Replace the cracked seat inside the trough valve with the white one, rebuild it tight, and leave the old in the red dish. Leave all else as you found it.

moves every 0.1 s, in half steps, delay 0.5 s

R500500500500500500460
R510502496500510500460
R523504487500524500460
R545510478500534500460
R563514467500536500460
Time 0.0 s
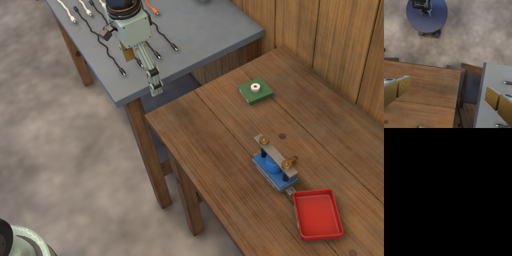C550 R435729495500600500450500586176e396559424

R576516460500538500460
R584516456500538500460
R586516456500536498460
R586518454498536498460
R584516454498538498460
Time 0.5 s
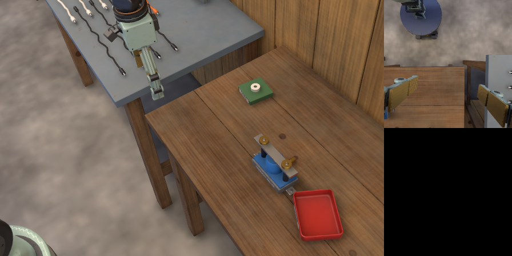C550 R443731491500600500469500595133e401560423

R586516456498538496470
R588516456500536496500
R586518456500536496500
R586518454498538496500
R584516456498538496500
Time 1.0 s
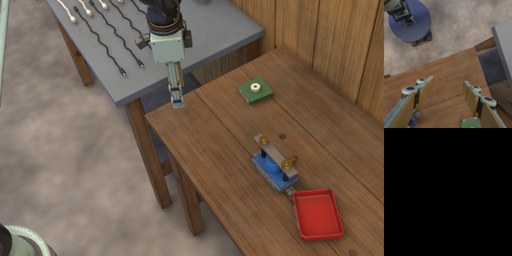C550 R468735479498600500507500600054e414564419

R584516456498536496500
R586518456498536496500
R588518456498538496500
R588516454500538496500
R582516456500536498500
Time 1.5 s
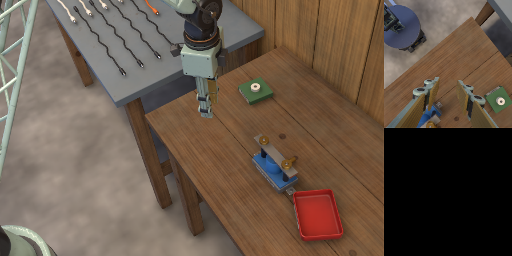C550 R490740467499600501540500592045e428568415

R578516460498536498500
R565514469498536496500
R547510478498538496500
R525504487500528496500
hold
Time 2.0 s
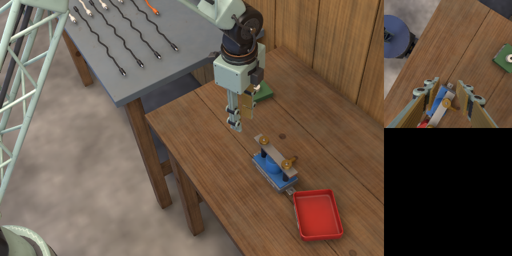C550 R512744455498600501568501573045e443575410

hold
hold
R500502498498500498494
R500512492
R497524488
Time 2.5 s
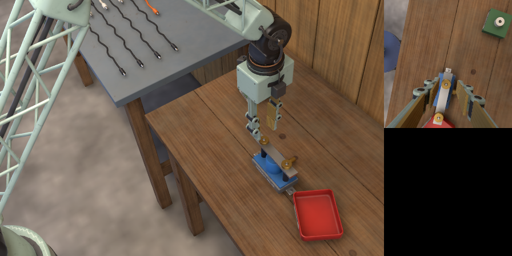C550 R521746451499600501583500556045e450579408

R497534488
R500536494500502500500
R500532500
R500526500
hold
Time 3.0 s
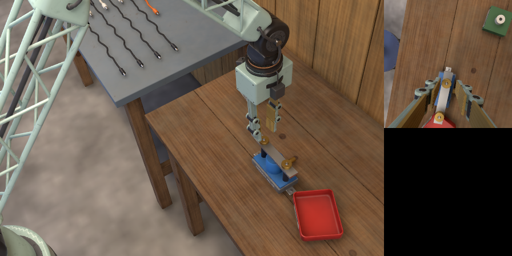C550 R521749449500600500583500556039e450579408

hold
hold
R500500500
R500502500500500500475
hold
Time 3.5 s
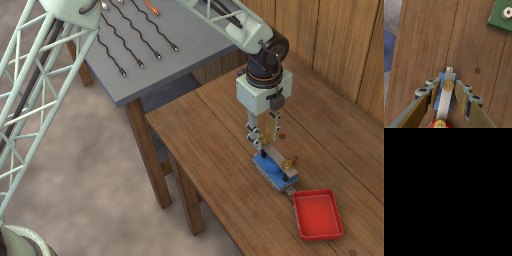C550 R521756449500600500583500556039e454583410

hold
hold
hold
hold
R498498500500494500500
R498498500500466500500
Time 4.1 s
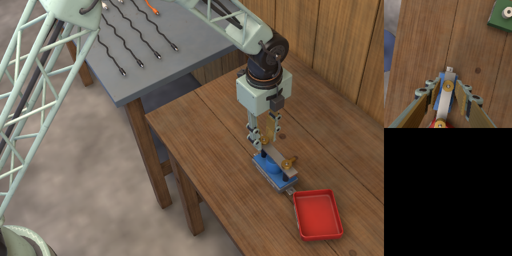C550 R521756449500600500583500556032e453583410

R498498500500434500500
R498498500500416500500
R498498500500412500500
R498498500500414500500
R498498498500414500500
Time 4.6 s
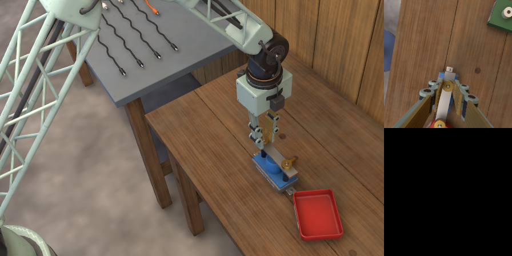C550 R521756449500600500581500558026e453583410

R498498498500414500500
R498498498500414500500
R498498500500414500500
R498498500500414500500
R498498498500414500500
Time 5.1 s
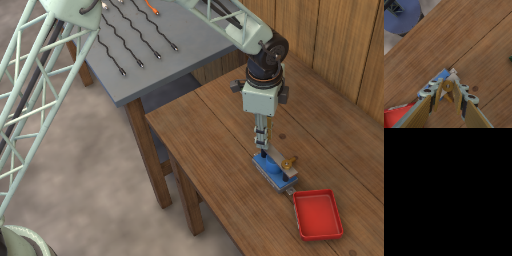C550 R521756449500600500520500598026e453582410

R498498498500414500500
R498498498500414500500
R498498498500412500500
R498498498498412500500
R498498498498414500500
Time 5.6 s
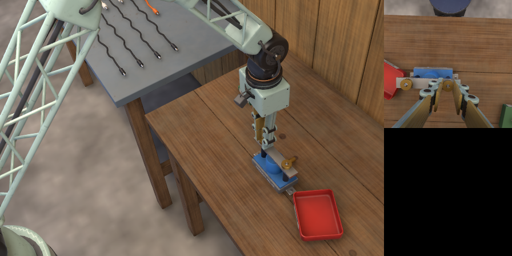C550 R521756449500600500446500584026e453582410

R498498498498414500500
R500498498500414500500
R500498498500414500500
R500498498500414500500
R500498498498414500500
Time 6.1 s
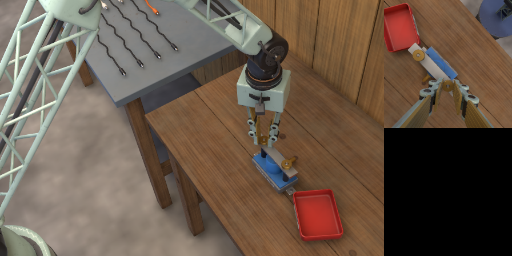C550 R521756449500600500402500521026e453582410

R500498498498414500500
R500498498500414500500
R500498498500414500500
R500498498500414500500
R500498498500414498500
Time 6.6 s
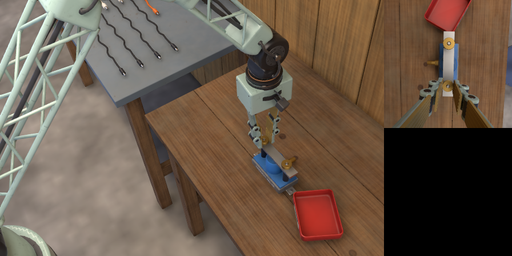C550 R521756449500600500416500446026e453582410

R500498498500414500500
R500498500500420500500
R500498498500448500500
hold
hold
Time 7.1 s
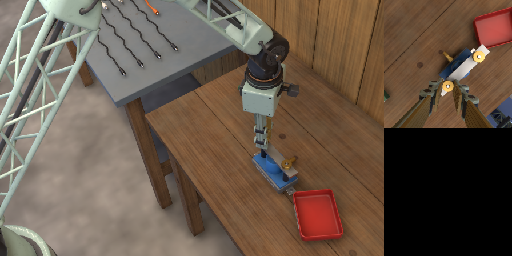C550 R521756449500600500485500401026e453582409

hold
R500498500500500500510
R500498500500500500509
hold
hold
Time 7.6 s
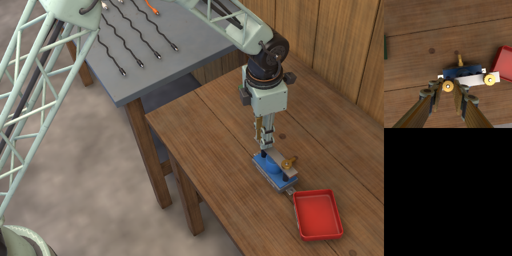C550 R521756449500600500524500403026e453582409

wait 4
R500502500500518500500
R500500500500550500500
R500500500500576500500
R500500500500584500500
R500500500500584500500
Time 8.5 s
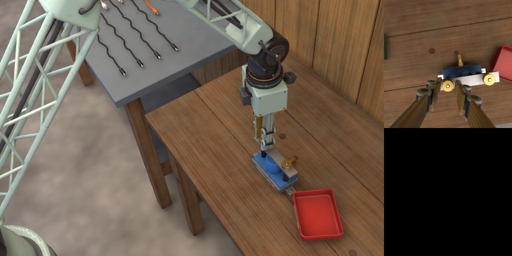C550 R521755449500600500523500403035e453582409

R500500500500584500500
R500500500500584500500
R500500500500584500500
R500500500498584500500
R498500500500584500500
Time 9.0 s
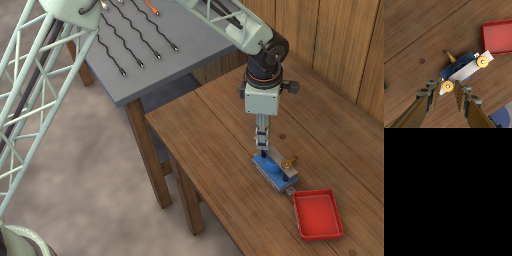C550 R521755449500600500463500407035e453582409

R500500500500584500500
R500500498500584500500
R500500500500584500500
R500500500500584500500
R500498500500584500500
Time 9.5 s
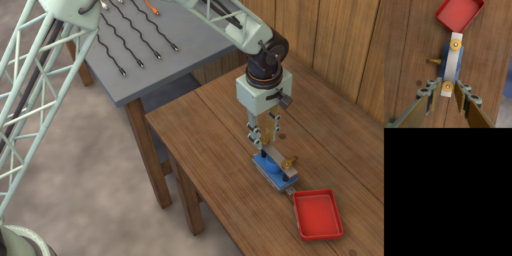C550 R521755449500600500409500459035e453582410

R500500500500584500500
R500500500500584500500
R500500500500584500500
R500500500500584500500
R500500500500584500500
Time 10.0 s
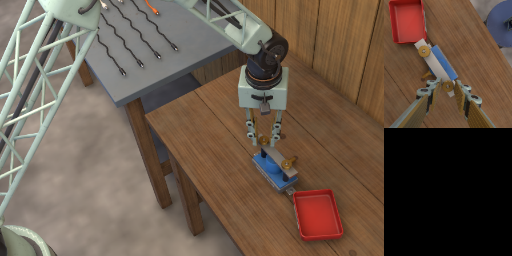C550 R521755449500600500406500535035e453582409

R500500500500584500500
R500500500500584500500
R500500500500584500500
R500500500500584500500
R500500500500584500500
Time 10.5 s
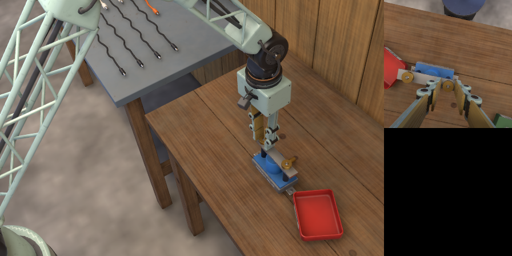C550 R521755449500600500457500590035e453582410

R500500500502584500500
R500500500502584500500
R500500500500584500500
R500500500500584500500
R500500500500584500500
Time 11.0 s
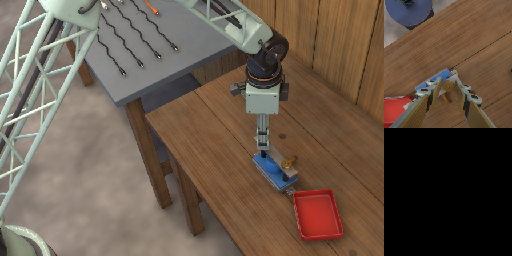C550 R521755449500600500532500595035e453582410

R500500500500584500500
R500500500500584500500
R500500500500584500500
R500500500500584500500
R500500500500584500500
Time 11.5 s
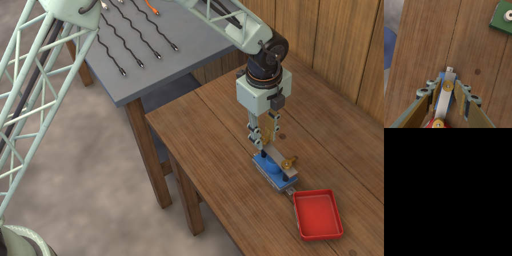C550 R521755449500600500589500546035e453582409

R500500500500582500500
R500498500500556500500
R500500500
hold
hold
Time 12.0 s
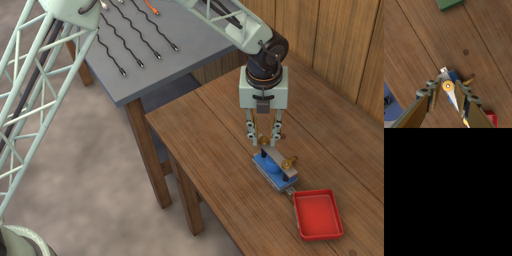C550 R521755449500600500593500464035e453582409

R500500500500500500482
hold
hold
hold
R500500500500498500500
R500500500500472500500
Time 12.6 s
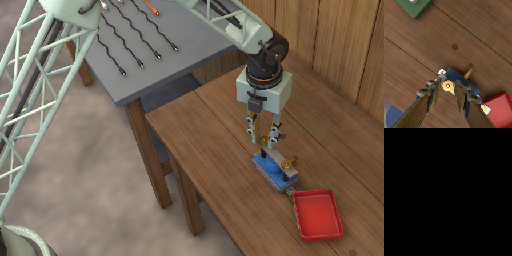C550 R521755449500600500585500448035e453582409

R500500500500440500500
R500500500500420500500
R500500500500416500500
R500500500500416500500
R500500500500416500500
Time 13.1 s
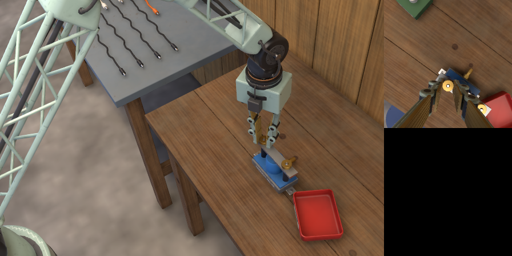C550 R521755449500600500589500454026e453582409

R500500500500416500500
R498500500500416500500
R498500500500416500500
R498500500500416500500
R498500500500416500500
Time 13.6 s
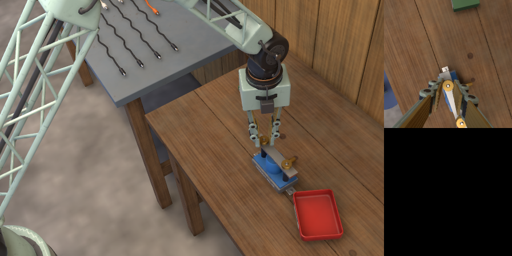C550 R521755449500600500596500527026e453582409

R498500500500416500500
R498500500500416500500
R498500500500416500500
R496500498500416500500
R496500498500416500500
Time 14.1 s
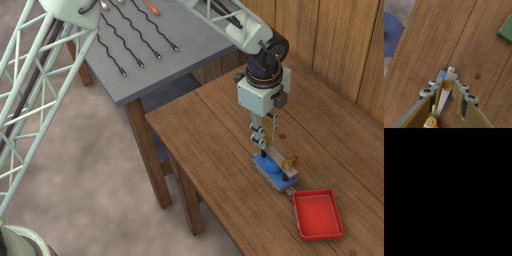C550 R521755449500600500550500587026e453582409

R496500498500416500500
R498500498498416502500
R498500498498416502500
R498500498498416500500
R498500496500416500500
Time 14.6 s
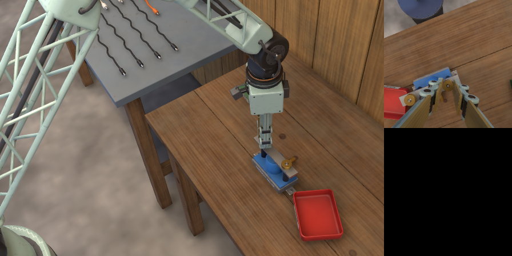C550 R521755449501600500476500597026e453582409

R498500496500416500500
R498500496498416500500
R498500496498416500500
R498500496498416500500
R498500496498416500500
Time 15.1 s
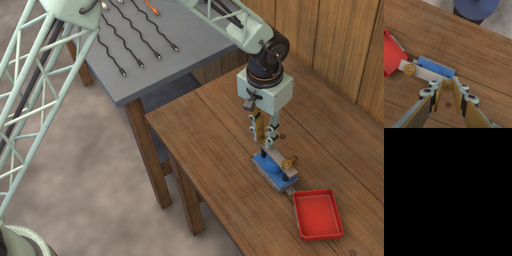C550 R521755449500600500419500559026e453582409

R500500496498416500500
R500500496498414500500
R500500496500416500500
R500500496500416500500
R500500496498416500500
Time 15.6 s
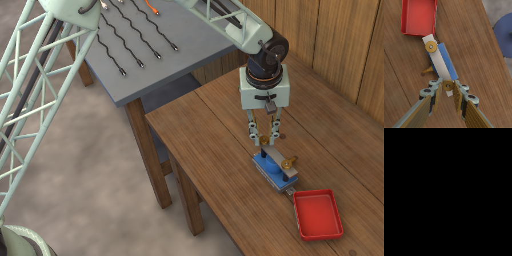C550 R521755449500600500402500479026e453582409

R500500498498416498500
R502500498500416498500
R502500498500416500500
R502500498500416500500
R502500498500424498500
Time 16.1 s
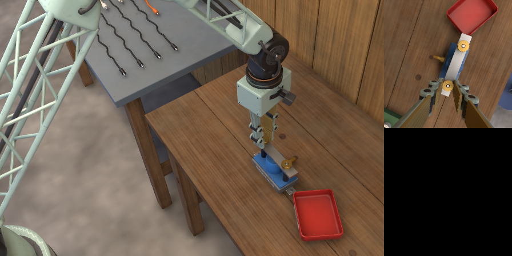C550 R521755449499600501445500417026e453582409

R502500498500454498500
R502500498500482500500
hold
hold
R500500500500500500500
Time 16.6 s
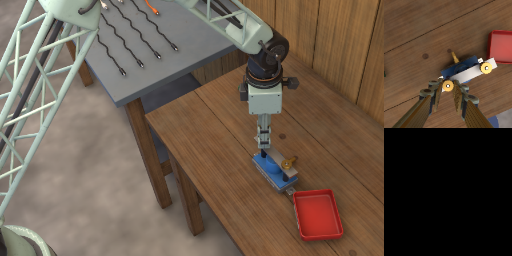C550 R521755449500600500510500401026e453582409

hold
hold
hold
R500500500500500500510
R500500500500500500508
hold
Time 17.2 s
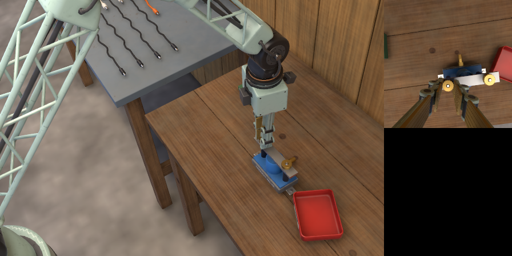C550 R521755449499600500525501403026e453582409

hold
R500500500500504500500
R500500500500526498500
R502500500500552498500
R500498500500566500500
R500500498500574502500
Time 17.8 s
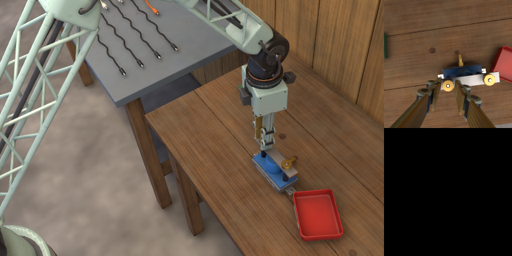C550 R521755449499600500525501403034e453582409

R500500498500582500500
R500500500498584500500
R500500502500584500500
R500500500500584500500
R500500498500584500500
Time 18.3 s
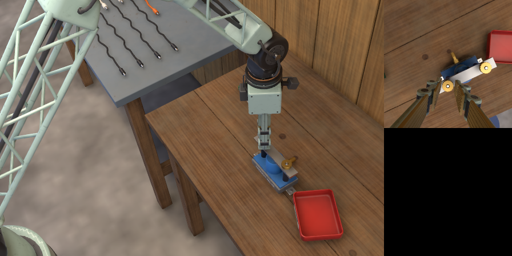C550 R521755449500600500480500402034e453582409

R500500500500584500500
R500500500500584500500
R500500500500584500500
R500500500500584500500
R500500500500584500500
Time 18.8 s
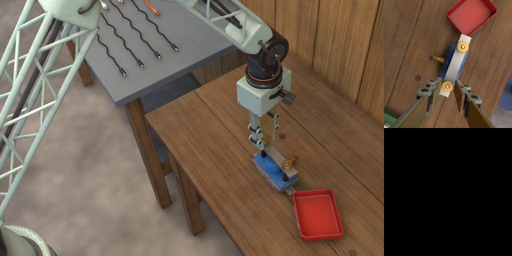C550 R521755449500600500417500444034e453582409

R500500500500584500500
R500500500500584500500
R500500502500584500500
R500500500500584500500
R500500500500584500500
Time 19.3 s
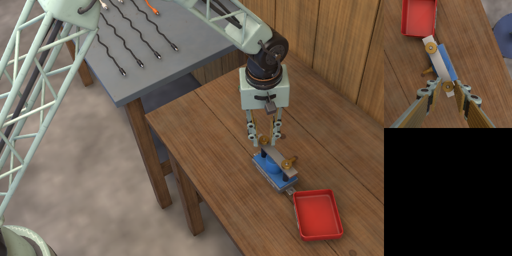C550 R521755449500600500403500525034e453582409

R500500500500584500500
R500500500500584500500
R500500500500582500500
R500500500500584500500
R500500500500584500500
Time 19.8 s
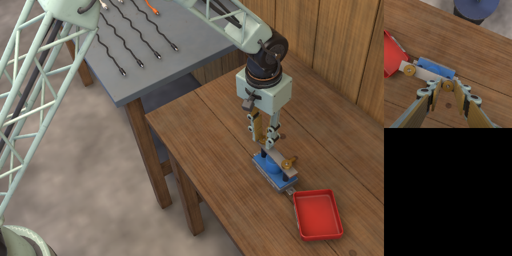C550 R521755449500600500448500585034e453582409

R500500500500584500500
R500500500502584500500
R500500500502584500500
R500500500500584500500
R500500500500584500500
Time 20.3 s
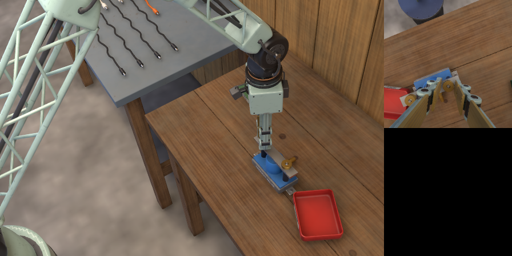C550 R521755449500600500514500599034e453582410

R500500500500584500500
R500500500500584500500
R500500502500584500500
R500500500500584500500
R500500498500584500500
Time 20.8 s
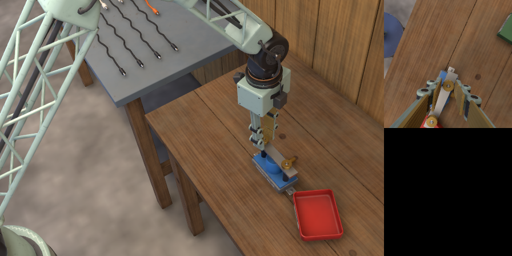C550 R521755449500600500579500561034e453582409

R500500500500584500500
R500500500500582500500
R500500500500562500500
R500500500500530500500
hold
